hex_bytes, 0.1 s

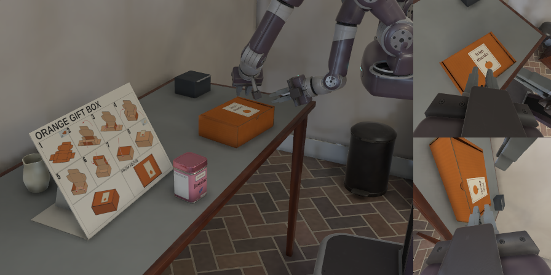R 241 659 1728, -80 43 42, -34 -90 27, 12. L 125 619 1690, -8 74 67, 99 1 11, 20. Base. Camera 1579, 0 43 90, 100 0 0

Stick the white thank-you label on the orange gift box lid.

800800800800800800DEA800800800800800800C99800800800
